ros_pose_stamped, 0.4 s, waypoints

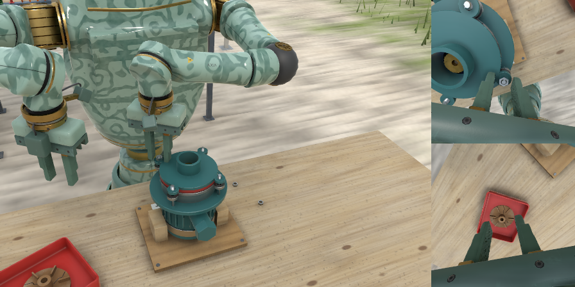R 458 -254 241, -1 0 -100, 61 79 -1, 36. L 405 -52 200, 1 0 -100, -60 -80 -1, 26. Base. Camera 1072 -221 720, -74 34 -58, 39 92 4
right_pose: {position: {x: 0.4577, y: -0.2536, z: 0.2405}, orientation: {x: -0.325, y: -0.946, z: 0.003, w: 0.002}}
right_gripper: {position: 0.0358}
left_pose: {position: {x: 0.4054, y: -0.0522, z: 0.1996}, orientation: {x: -0.948, y: 0.318, z: -0.005, w: 0.001}}
left_gripper: {position: 0.0260}
base: {forward: 0.0000, left: 0.0000, turn_left: 0.000}

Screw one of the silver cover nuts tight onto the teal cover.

right_pose: {position: {x: 0.4578, y: -0.2537, z: 0.2404}, orientation: {x: -0.325, y: -0.946, z: 0.003, w: 0.002}}
left_pose: {position: {x: 0.4059, y: -0.0533, z: 0.2000}, orientation: {x: -0.992, y: -0.124, z: -0.007, w: -0.002}}
base: {forward: 0.0001, left: 0.0000, turn_left: 0.000}
